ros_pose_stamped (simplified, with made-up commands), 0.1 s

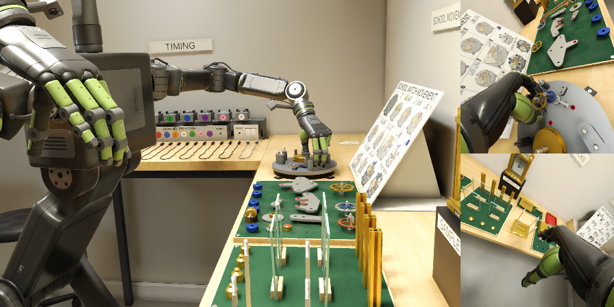R 350 -457 254, 0 0 -100, 100 0 0, 96, tips 15 -12 123, 21 106 124, 4 106 125, -13 107 122, -28 104 102. L 454 424 34, 2 -3 -100, -68 74 -3, 35, tips 15 -21 124, 24 -71 125, 6 -72 125, -10 -43 56, -22 -41 51. Base. Camera 683 -835 344, -36 91 -21, 93 35 -5
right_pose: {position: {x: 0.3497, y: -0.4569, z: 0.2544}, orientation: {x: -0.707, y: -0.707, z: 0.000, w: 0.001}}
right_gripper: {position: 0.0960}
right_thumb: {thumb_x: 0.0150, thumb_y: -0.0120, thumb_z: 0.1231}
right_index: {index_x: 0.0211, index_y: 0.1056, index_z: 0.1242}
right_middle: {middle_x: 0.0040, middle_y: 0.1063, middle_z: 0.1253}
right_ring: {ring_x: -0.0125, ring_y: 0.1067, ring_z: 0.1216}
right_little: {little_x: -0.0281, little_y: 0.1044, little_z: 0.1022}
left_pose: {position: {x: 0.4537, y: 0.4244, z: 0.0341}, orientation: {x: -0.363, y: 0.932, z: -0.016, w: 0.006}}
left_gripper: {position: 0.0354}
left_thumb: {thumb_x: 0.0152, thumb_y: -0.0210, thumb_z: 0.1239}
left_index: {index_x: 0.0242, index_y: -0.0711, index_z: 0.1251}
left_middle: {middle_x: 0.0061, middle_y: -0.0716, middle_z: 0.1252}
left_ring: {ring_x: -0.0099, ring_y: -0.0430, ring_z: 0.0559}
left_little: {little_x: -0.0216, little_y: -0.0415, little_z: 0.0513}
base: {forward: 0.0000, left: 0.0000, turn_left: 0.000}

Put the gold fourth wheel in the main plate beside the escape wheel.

right_pose: {position: {x: 0.3496, y: -0.4568, z: 0.2545}, orientation: {x: -0.707, y: -0.707, z: 0.000, w: 0.001}}
left_pose: {position: {x: 0.4536, y: 0.4247, z: 0.0343}, orientation: {x: -0.363, y: 0.932, z: -0.016, w: 0.006}}
left_gripper: {position: 0.0208}
left_thumb: {thumb_x: 0.0159, thumb_y: -0.0291, thumb_z: 0.1226}
left_index: {index_x: 0.0232, index_y: -0.0677, index_z: 0.1249}
left_middle: {middle_x: 0.0061, middle_y: -0.0682, middle_z: 0.1239}
left_ring: {ring_x: -0.0100, ring_y: -0.0433, ring_z: 0.0556}
left_little: {little_x: -0.0209, little_y: -0.0406, little_z: 0.0521}
base: {forward: -0.0001, left: 0.0001, turn_left: 0.000}
